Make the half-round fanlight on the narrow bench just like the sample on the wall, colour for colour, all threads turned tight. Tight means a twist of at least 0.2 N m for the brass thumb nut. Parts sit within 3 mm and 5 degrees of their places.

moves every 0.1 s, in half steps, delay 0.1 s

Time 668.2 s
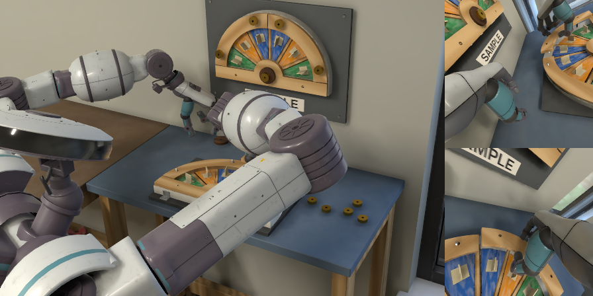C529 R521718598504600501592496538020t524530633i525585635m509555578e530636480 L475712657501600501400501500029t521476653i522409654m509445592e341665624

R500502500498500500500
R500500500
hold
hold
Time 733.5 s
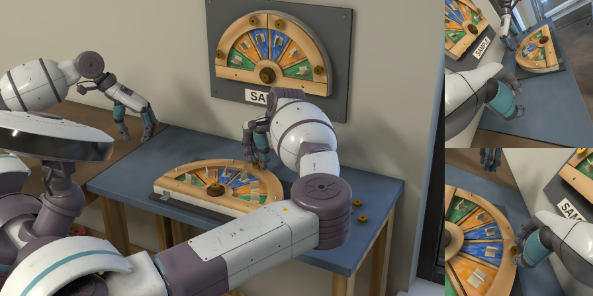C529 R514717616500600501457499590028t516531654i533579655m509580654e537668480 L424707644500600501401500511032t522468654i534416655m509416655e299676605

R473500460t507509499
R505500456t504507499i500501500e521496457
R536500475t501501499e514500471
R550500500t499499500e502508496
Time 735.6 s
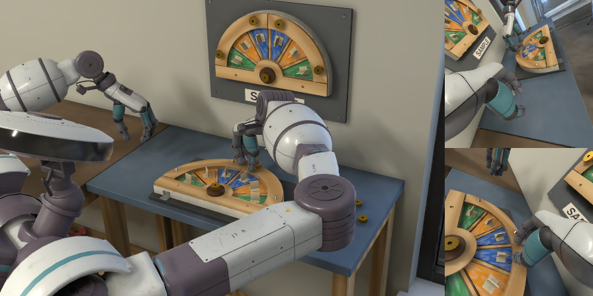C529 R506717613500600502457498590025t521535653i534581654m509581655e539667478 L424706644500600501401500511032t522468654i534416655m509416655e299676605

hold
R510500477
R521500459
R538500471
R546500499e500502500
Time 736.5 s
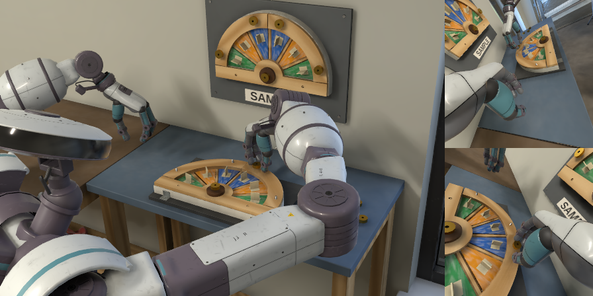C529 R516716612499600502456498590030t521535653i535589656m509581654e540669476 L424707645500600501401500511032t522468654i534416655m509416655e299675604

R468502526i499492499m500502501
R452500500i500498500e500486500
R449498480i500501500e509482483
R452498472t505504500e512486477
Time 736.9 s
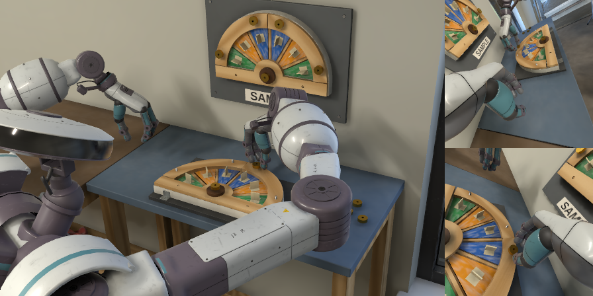C529 R514717616500600501457499590027t517532653i534579654m509580654e537668480 L425707645500600501401500511032t522468654i534416655m509416655e299675605

R475500462t507508499
R505502456
R536500473t500501500
R548500500
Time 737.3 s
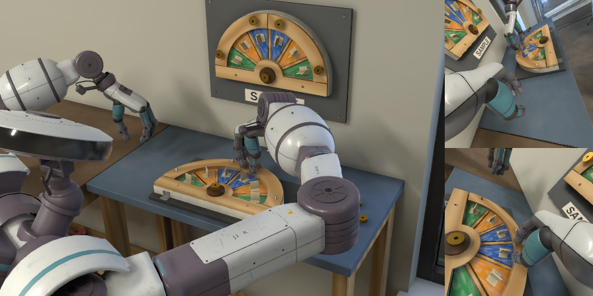C529 R508717609500600502457498590025t523536653i534580654m509581655e541667474 L424706645500600501401500511032t522468654i534416655m509416655e299676604

R557502518e493504518
R554504528m499488497
R529502536m499489497
R499506542i498491499m500497499
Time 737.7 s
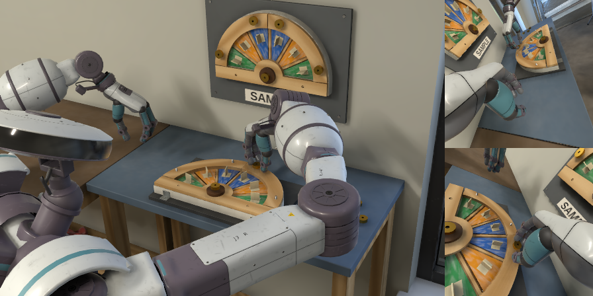C529 R516716612499600502456498590029t522536653i535588656m509582655e540668476 L424706645500600501401500511032t522468654i534416655m509416655e299675604

R468502526i499492499m500501500
R452500500i500498500e500486500
R449498480i500501500m500502501
R452498470
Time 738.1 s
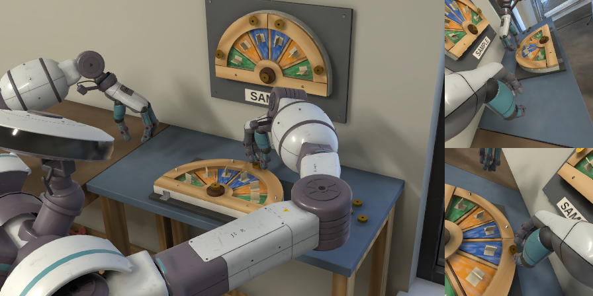C529 R514717616500600501457499590027t517532654i534579654m509580654e537668480 L425707645500600501401500511032t522468654i534416655m509416655e299676605

R475498462t507508499
R507500456
R536502473t500501500e514502471
R548502500t499499500e500502500
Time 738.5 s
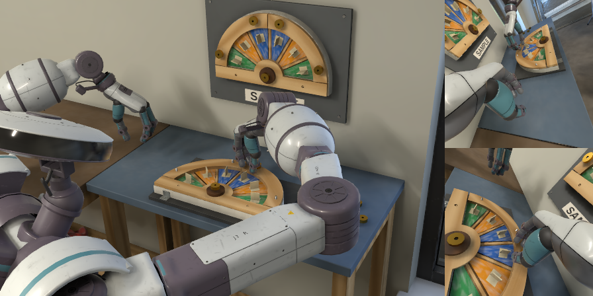C529 R508717609500600502457498590025t523536653i534580655m509582655e541667474 L424706645500600501401500511032t522468654i534416655m509416655e299676604

R557502518m499492497
R554504528m499487496
R529504538m500488496
R499506542i498491498m500497499
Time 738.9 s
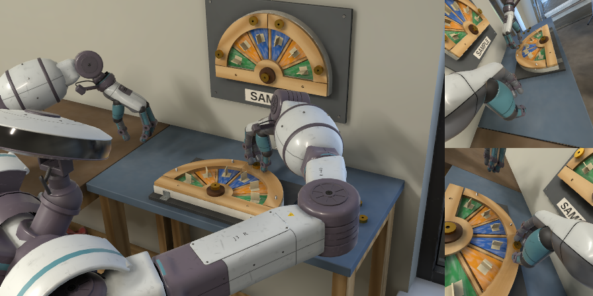C529 R516716612499600502456498590029t522535653i535588656m509581654e540668475 L424706645500600501401500511032t522468654i534416655m509416655e299675604

R468502526i499493499m500502501
R454500501i500499500e500486500
R449498480e509482483
R452498470t505504500i500501500m500501500
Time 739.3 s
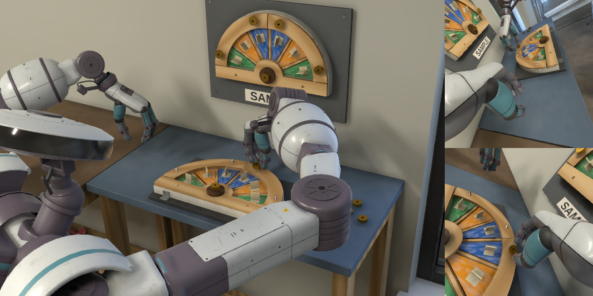C529 R514717616500600501457499590028t517531653i534579654m509580654e537668480 L425707645500600501401500511032t522468654i534416655m509416655e299675605

R475498462t506508499i500501500
R507500456
R536502473t500501500
R548502500e502506494
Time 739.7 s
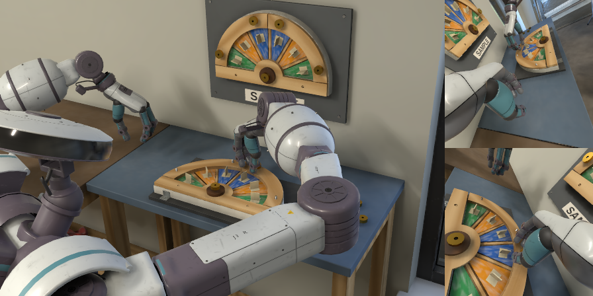C529 R508717609500600502457498590025t522536653i534581655m509581654e541667474 L424706645500600501401500511032t522468654i534416655m509416655e299676604

R557504518e493502518
R556504524m499488497
R541504515m499489497
Ri498491499m500497500
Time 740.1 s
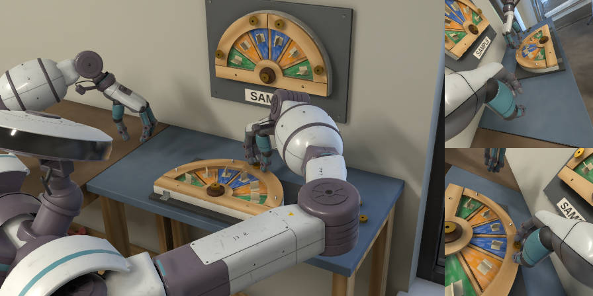C529 R516716612499600502456498590029t522535653i535588656m509582654e540668475 L424706645500600501401500511032t522468654i534416655m509416655e299675604

Ri498489498m500501501
Ri498487498m500502501
Ri498485497m500502500
Ri499485497
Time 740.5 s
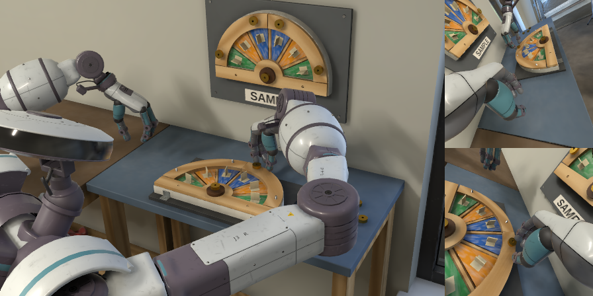C529 R519716612499600502457498590028t522535653i534588656m509580655e540668476 L424706644500600501401500511032t522468654i534416655m509416655e299675605

Ri499484496
Ri499484496
R500506496i498483496
R491504515i498482495
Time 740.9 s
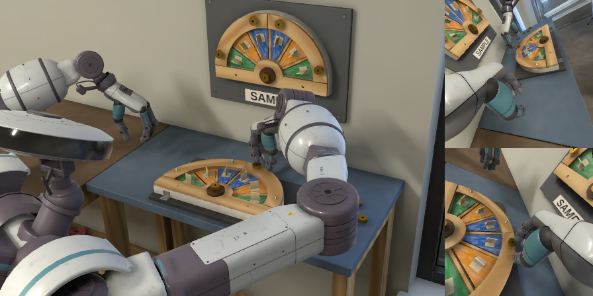C529 R519716613499600502457498590028t522535653i534586656m509581654e539668476 L424707645500600501401500511032t522468654i534416655m509416655e299676604

R480504533i498482495
R464504521i499486496
R454502499e498490504
R451500478i501501500e509486481
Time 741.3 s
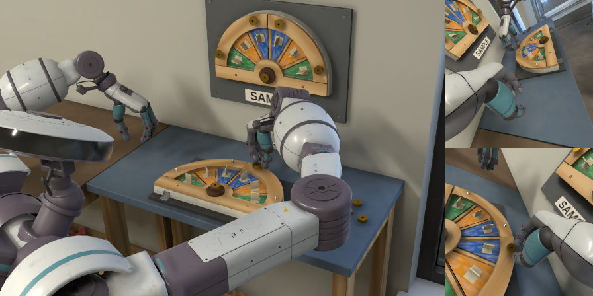C529 R515717617500600502457498590020t520535653i532569651m509581654e537669481 L424707644500600501401500511032t522468654i534416655m509416655e299676604

R450500470t506503500i501503501e512488477
R473502462t507507499i501509503
R505498458t504505499i501510503
R536502473t500501500i500508502
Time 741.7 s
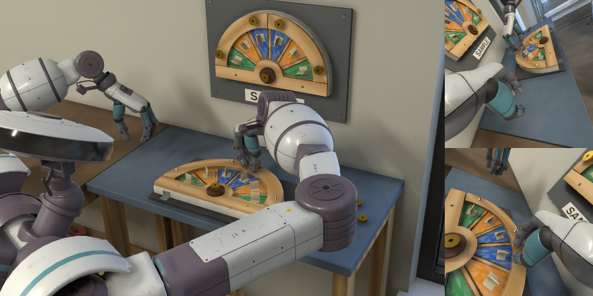C529 R507717611500600502457498590022t522535653i533573652m509581654e539666476 L424706644500600501401500511032t522468654i534416655m509416655e299675604

R550500500i500504501
R557504518m499493498e493504518
R554506528m499488497
R527506538m499489498
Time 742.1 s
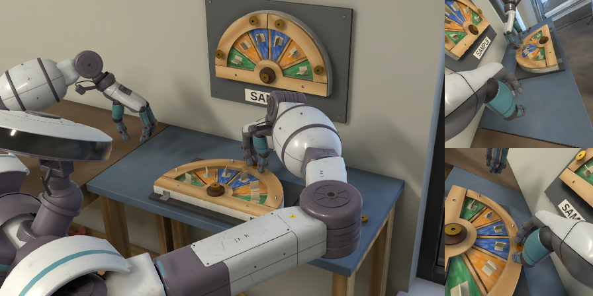C529 R514716610499600502456498590030t522535653i534583655m509588656e540668474 L424706644500600501401500511032t522468654i534416655m509416655e299675604

R499510544i499494499m500498500
R468508526i499495499m500502501
R454500501
R449498480i500501500e509486481
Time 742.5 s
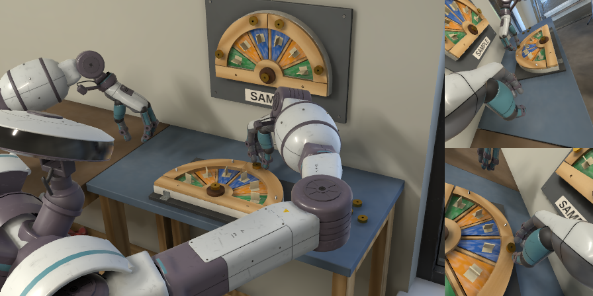C529 R515717617499600501457498590024t521535653i534580655m509579654e537669481 L425707644500600501401500511032t522468654i534416655m509416655e299675605

R452498474i500501500e509482483
R479498482t508508499
R515494493t503505499i500499500m500498500
R532494496t500503499m500498499
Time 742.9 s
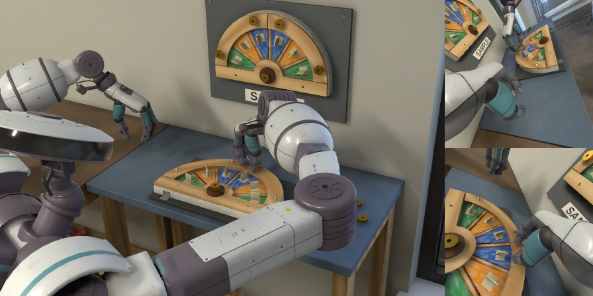C529 R508717613500600502457498590027t521533654i533581654m509580655e539666477 L424706644500600501401500511032t522468654i534416655m509416655e299675604

R528490496t499505499i500498500m500497499
R516492497t499501500i500498500m500499500
Rt500501500m500499500
Rt500498501m500501500
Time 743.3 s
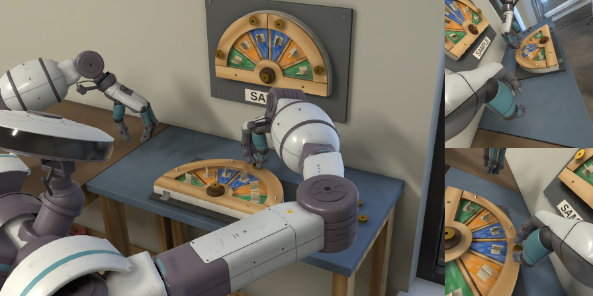C529 R513715612500600502457498590019t522539652i533579654m509578654e539666476 L424706644500600501401500511032t522468654i534416655m509416655e299675604

Rt500501500i500499500m500499500
Rt500500501i501500500m500501500
Ri500501500
Rt500499500i500501500
hold
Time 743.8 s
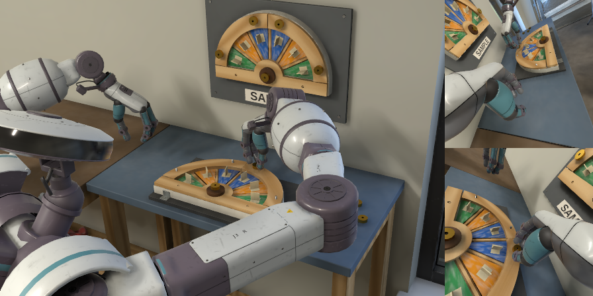C529 R513715612500600502457498590021t521538653i534579654m509579654e539666476 L424706644500600501401500511032t522468654i534416655m509416655e299675604

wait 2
Rt500503500i500497500m500497500
R502502502i500499500m500499500
Rt501512497i499495498m500495498
Rt500501500i500498500m500498500
Rt500502501i500497501m500500501
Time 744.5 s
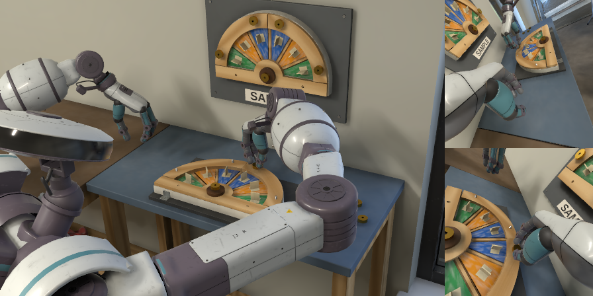C529 R513715612500600502457498590011t522545652i533575653m509576654e539667477 L424706644500600501401500511032t522468654i534416655m509416655e299675604

Rm500502501
Rt500503500i500495500
Rt500504500i500494500m500501500
Rt500505500i500494500
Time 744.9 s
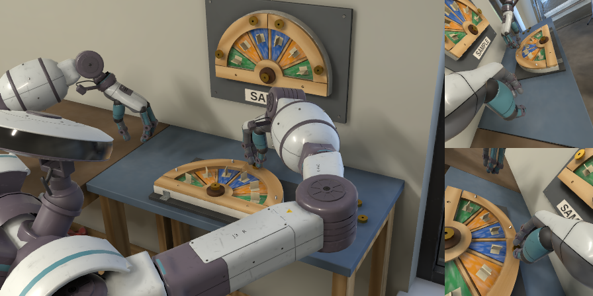C529 R513715612500600502457498590010t522545653i534572655m509578655e539667477 L424706644500600501401500511032t522468654i534416655m509416655e299675604

Ri500493500
Rt500506500
Rt501510496i499493497m500494498
Rt502521492i497489495m499488496
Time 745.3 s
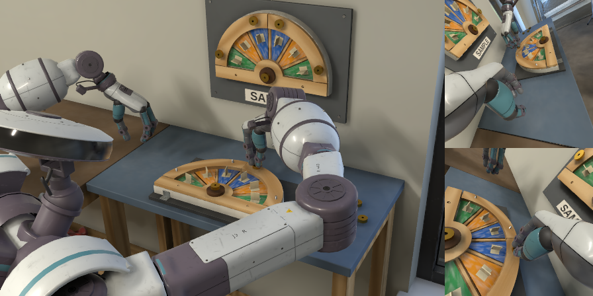C529 R513715612500600502457498590002t522549654i534566656m509577655e539666476 L424706644500600501401500511032t522468654i534416655m509416655e299675604

R502504500500502500500t503526488i496485493m499486494
R502504500500516500500i496486494
R502504500500532500500
R502506500500540500500
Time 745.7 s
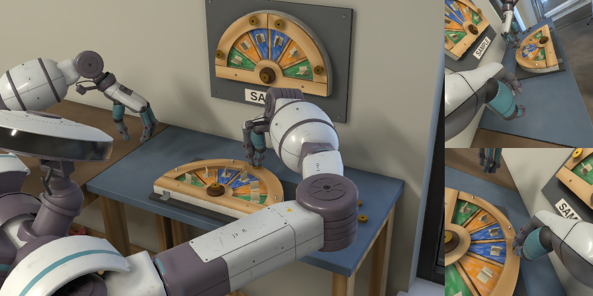C529 R513715612500600502463498593000t521551653i534565655m509575654e539666476 L424706644500600501401500511032t522468654i534416655m509416655e299675604

R502506500500542500500e501452486
R502506500498542500500
R502506500498544500500
R504506500500544500500
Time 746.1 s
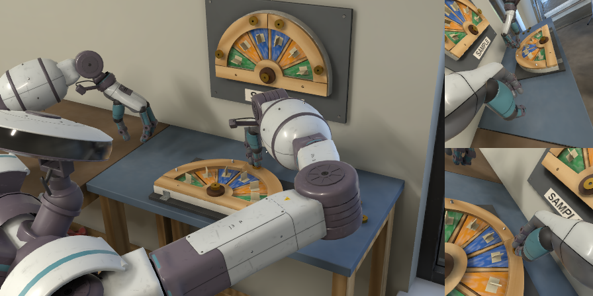C529 R512715612500600502492498600000t518551652i534564654m509576654e539657473 L424706644500600501401500511032t522468654i534416655m509416655e299675604

R504506500500542500500
R504506498498542500500
R504506500498540500500e485464513
R506504498498528500500
